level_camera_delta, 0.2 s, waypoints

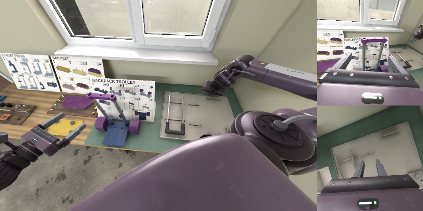R 311 504 457, 5 92 40, 94 8 -32, 33. L -352 383 198, 39 22 90, 92 0 -40, 110. Base. Head -30 54. Camera 710, 0 81 59, 100 0 0

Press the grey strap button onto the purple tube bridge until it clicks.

R546528475501522495500 L500500500500500500500 B500500500 E501500
